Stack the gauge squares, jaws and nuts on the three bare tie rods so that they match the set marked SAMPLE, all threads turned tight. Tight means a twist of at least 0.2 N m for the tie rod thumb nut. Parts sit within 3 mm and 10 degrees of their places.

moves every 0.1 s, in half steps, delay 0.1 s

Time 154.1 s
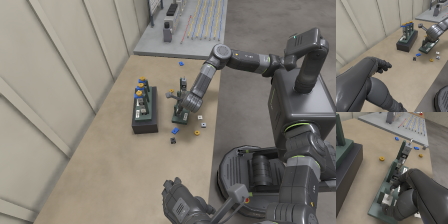C550 R496698419467594508523500597025t516519625i515574626m506545569r491540562l479540555e548646454 L502637290527590533577500436096t515512623i521394624m504394625r487393622l472396602e562643275

R502430503l500500502e518446484
R501428502i500500499e520446480
R501434502r499501502l500499502e518458484
R501458502e513472488
R504486502
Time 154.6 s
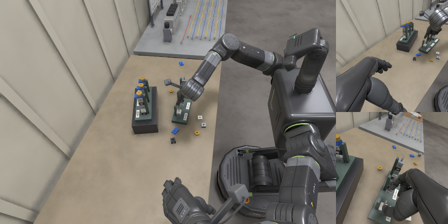C550 R496680419467594508523500597026t516519625i515575625m506544574r490540565l478540559e553632451 L502637290527590533577500436096t515512623i521394624m504394625r487393622l472396602e562643275

R504498502
hold
B500501499
B502507494
B504517486
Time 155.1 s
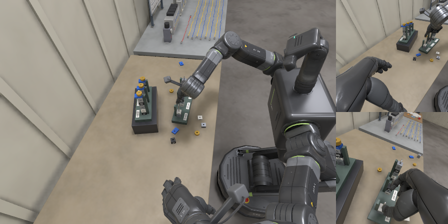C550 R496678419467594508523500597026t516519625i515575625m506544574r490540566l478539560e554630451 L502637290527590533577500436096t515512623i521394624m504394625r487393622l472396602e562643275

B507529476
B510539468
B512546462
B513548460
R502498503 B512547460
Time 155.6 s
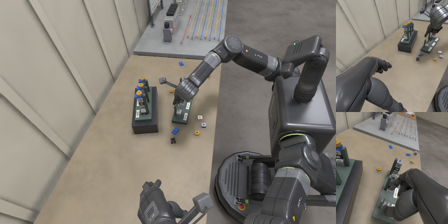C550 R492678416468594512533500594026t516519625i515575625m506544574r490540566l478539560e553630442 L485637287530590530570500429096t515512623i521394624m504394625r487393622l472396602e543643266

B511543464
B509536470
B507526478
B503514488
hold
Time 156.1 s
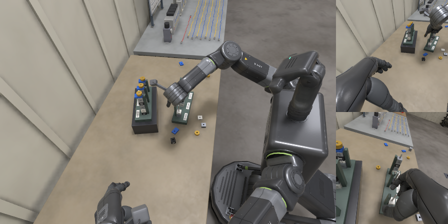C550 R486678413469594516544499590026t516519625i515575625m506544574r490540566l478539560e550630432 L463637286534590526560500420096t515512623i521394624m504394625r487393622l472396602e519643258

hold
hold
hold
hold
hold
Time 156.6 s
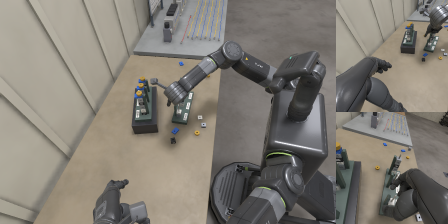C550 R486678414469594516545500589026t516519625i515575625m506544574r490540566l478539560e550630431 L463636287534591525560500420096t515512623i521394624m504394625r487393622l472396602e518643258

hold
hold
hold
hold
R504512482500494500500t500499500i500501500
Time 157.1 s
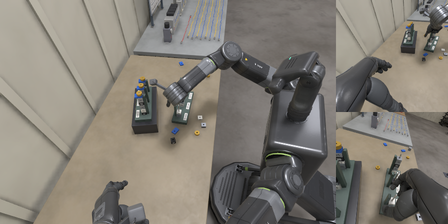C550 R486678413469594516545500589026t516519625i515575625m506544574r490540566l478539560e550630431 L463637287534590526560500420096t515512623i521394624m504394625r487393622l472396602e517643258

R506528464501488502500e489520491
R507540451501478504500e483530493
R506546447501470504500e485526493
R508546443501466504500e489520491
R510546441501466504500e487530495
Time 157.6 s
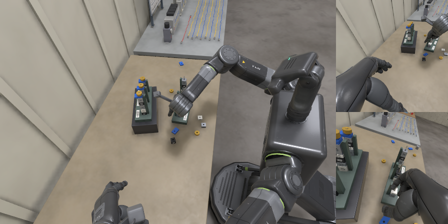C550 R486686403466593511531500595027t516518625i515576625m506544574r490540566l478539560e548635430 L463637287534590526560500420096t515512623i521394624m504394625r487393622l472396602e517643258

R508548443501466504500e484544494
R505548442499466506500e485538493
R507550441499464506500e484544492
R508546445500466503500e485546493
R506538454500470503500e487544492
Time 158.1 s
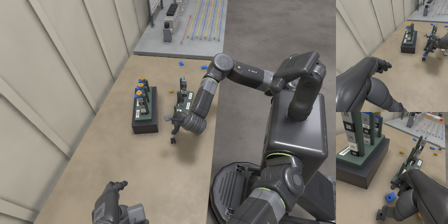C550 R487700386460591500498500600027t516518625i515576625m506544574r490540566l478539560e544644429 L463637287534590526560500420096t515512623i521394624m504394625r487393622l472396602e518643258

R506528464498476504500e490538497
R506512481498486504500e494524499
hold
hold
hold
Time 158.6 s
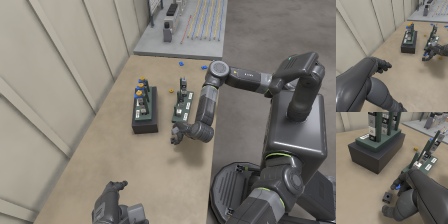C550 R488706378458590492481500598027t516518625i515576625m506544574r490540566l478539560e542652428 L463637287534590526560500420096t515512623i521394624m504394625r487393622l472396602e517643258

R497518512t500503500i500498500
R491538521500498500500t500506500i500496500e498534514
R494544519e496550515
R500538510t500505500i500496500e496542505
R502522503t500504500i500496500
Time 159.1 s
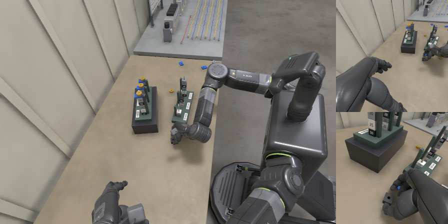C550 R487713381459591491480500598021t516522625i515573625m506544574r490540566l478539560e541658431 L463637287534590526560500420096t515512623i521394624m504394625r487393622l472396602e517643258

Rt500504500
R503498500t499504500i499496500
Rt499505500
R501498502t499505500i500496500
Rt500505500i501496500
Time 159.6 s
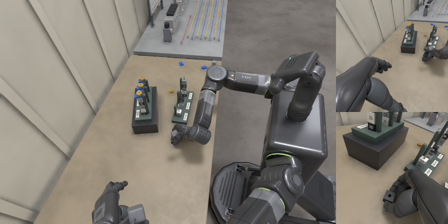C550 R487716381458591491480500598013t515528625i515568625m507543574r490540566l478539560e541661431 L463637287534590526560500420096t515512623i521394624m504394625r487393622l472396602e517643258

Rt500499499i500496500
R503494500t500504499
R503482500500502500500t501509497i501492498m500500498r500500498l501500498
R502464503500506500500t502516496i502488496m500500497r500500497
R505440514500512500500i502487496m500500497l501500497
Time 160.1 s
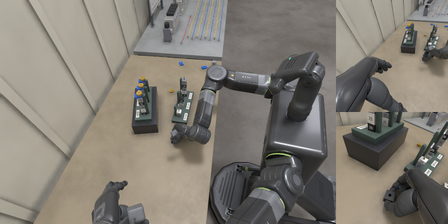C550 R486715381459591492480500598009t515530624i515566626m507543573r490540566l478539559e541660431 L463637287534590526560500420096t515512623i521394624m504394625r487393622l472396602e517643258

R510424527500518500500t501515496i502487496m500500497r500500497e508452504
R513422545500520500500m500500497r500500497l501500498
R517430559500518500500m500500497l501500498e520444528
R519440568500518500500m500500497r500500497l500500498e529430533
R518444573500520500500e538416529 Le498500501
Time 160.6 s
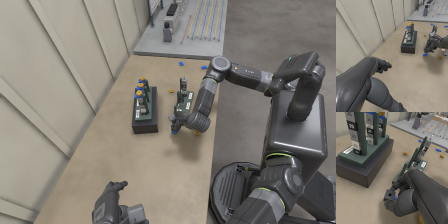C550 R489698390458591498495500600008t515532624i515565625m507544568r490540561l479540555e544648435 L463637287534590526560500420096t515512623i521394624m504394625r487393622l472396602e517643258

R520450576500520500500t502514496m500500497r500501497l500500498e545412525
R521452578500520500500e551414523
R521462574500520500500m500500497r500501498l500501498e546434519
R518470570500518500500e538454519
R514484551500516497500
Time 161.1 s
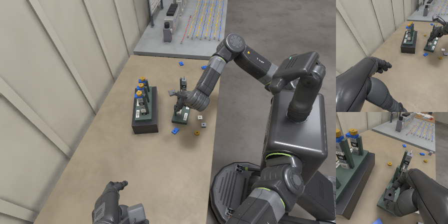C550 R494685411458590506514500599008t515532624i515565625m507544565r490541558l478540553e557627443 L463637287534590526560500420096t515512623i521394624m504394625r487393622l472396602e517643258

R510496532502514499500m500501499r500501499l500501499
R506502515500508500500
hold
Rr500501499
hold
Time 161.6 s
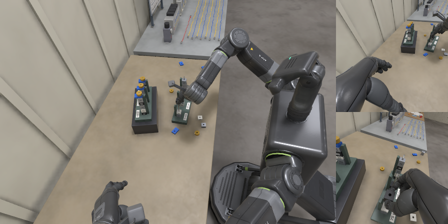C550 R496684419459591509523500597008t515532624i515565625m507545563r490542556l478541551e560624446 L463637287534590526560500420096t515512623i521394624m504394625r487393622l472396602e517643258

R503498500500502500500
R502502496
R503504493500504500500
R502504496
R502506499
R503512500
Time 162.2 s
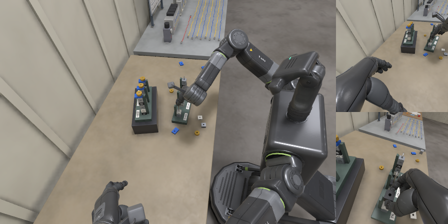C550 R496685418459591510525500597008t515532624i515565625m507545563r490542556l478541551e559625445 L463637287534590526560500420096t515512623i521394624m504394625r487393622l472396602e517643258

R504516502
R503510500
R503502500
hold
hold
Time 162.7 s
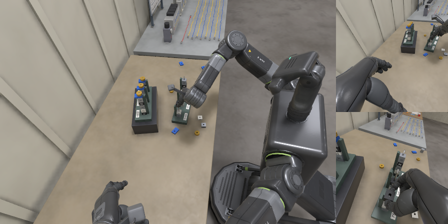C550 R495688418459591510525500597008t515532624i515565625m507545563r490542556l478541551e558626445 L463637287534590526560500420096t515512623i521394624m504394625r487393622l472396602e517643258

R503518500
R503538500
R501548502
R503544500
R503534500
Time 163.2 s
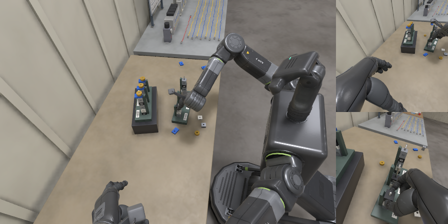C550 R495695418459591510525500597008t515532624i515566625m507545563r490542556l478541551e556630445 L463637287534590526560500420096t515512623i521394624m504394625r487393622l472396602e517643258

R504522502
hold
R503500500
hold
hold
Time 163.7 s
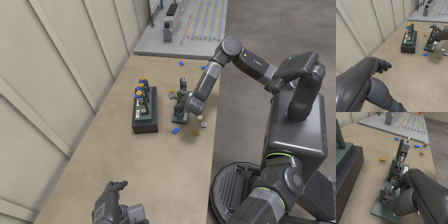C550 R495701417459591510525500597008t515532624i515566625m507545563r490542556l478541551e554633445 L463637287534590526560500420096t515512623i521394624m504394625r487393622l472396602e517643258

Rt501510497i501489497
R503496500t500503499i500496499
R503494500t500499500i500501500
R506494501t500499500i500501500
R514492500500498500500t500498500i500502500
R528488495500496500500t500498500i500502500
R545486487501494502500t500493500i500505500m500500502r500499502l500499501
R560486481501490502500i500504500m500499506r500497503l501499504
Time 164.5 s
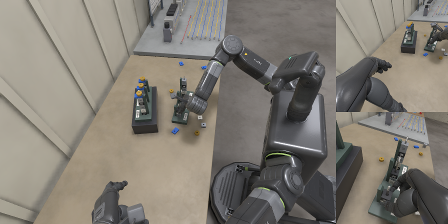C550 R498699417459591510524500597013t515529624i515568625m507545563r490542556l478541551e555631446 L463637287534590526560500420096t515512623i521394624m504394625r487393622l472396602e517643258

R566494475500488500500i500501500r500499506l500499503
R565504471499490498500m499500506r500499504l501499506
R563514467499490498500i500499500m499500506r500500503e499492488
R560518467500490500500m500500502r500500502l501499504
R560524467500490500500m500500502r500500502l500500502
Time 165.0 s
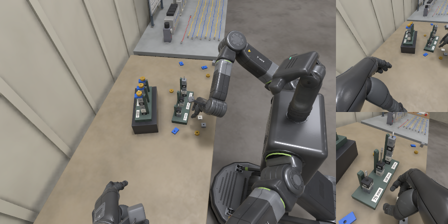C550 R514700409458591506514500599020t515523624i515571625m506544571r490540562l479540557e558628447 L463637287534590526560500420096t515512623i521394624m504394625r487393622l472396602e517643258

R557526466500490500500m500500502r500500502
R548524471499490498500r500500502l500500501
R535518477499492498500m500500502r500500502
R521510488
R509502496500498500500
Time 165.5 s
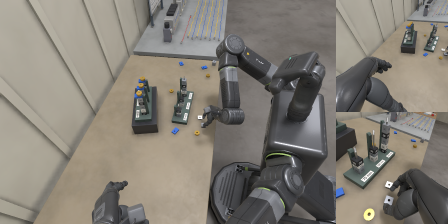C550 R528706401458591502505500600019t515523624i515571625m506543574r490540565l479539560e554629441 L463637287534590526560500420096t515512623i521394624m504394625r487393622l472396602e517643258

hold
hold
R499506513
R496516522
R498526518
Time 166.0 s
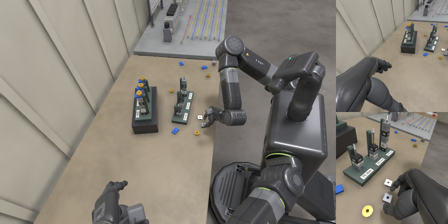C550 R528707401458591502504500600019t515523624i515571625m506543574r490540566l479539560e554630441 L463637287534590526560500420096t515512623i521394624m504394625r487393622l472396602e517643258

R500530510
R502534503
R503532500
R503518500
hold
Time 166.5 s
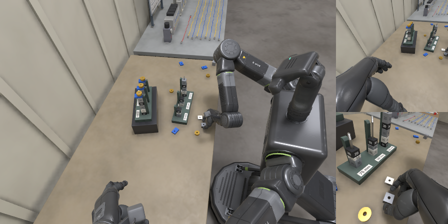C550 R528716403458591502504500600019t515523624i515571625m506543574r490540566l479539560e552635442 L463637287534590526560500420096t515512623i521394624m504394625r487393622l472396602e517643258

hold
Rt500503500i500497500
Rt500505500i500495500
Rt500505500i500495500
Rt500505500i500495500
Rt500504500i500495500
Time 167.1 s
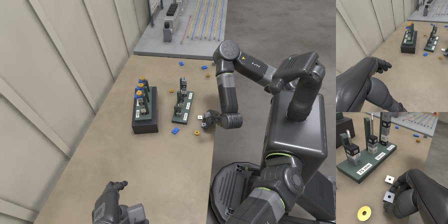C550 R528716403458591502504500600014t515527624i515567625m506543574r490540566l479539560e551635442 L463637287534590526560500420096t515512623i521394624m504394625r487393622l472396602e517643258

Rt500504500i500495500
Rt500502499i500497499
R503500500t500507498i501492498m500500499r500500499l500500499
Rt501512496i502488496m500500497r500500497l501500497
Rt501515496i502486496
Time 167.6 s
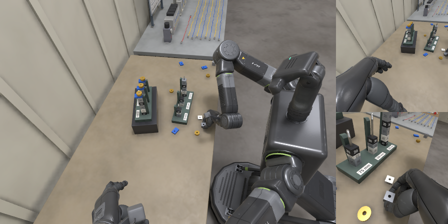C550 R528717403458591502504500600010t515529624i515564625m506543574r490540565l479539559e551635442 L463637287534590526560500420096t515512623i521394624m504394625r487393622l472396602e517643258

Ri502486496m500500497r500500497
Rm500500497r500500497l501500497
Rm500500497
R501498502m500500497r500500497
Rm500500497r500500497l500500498
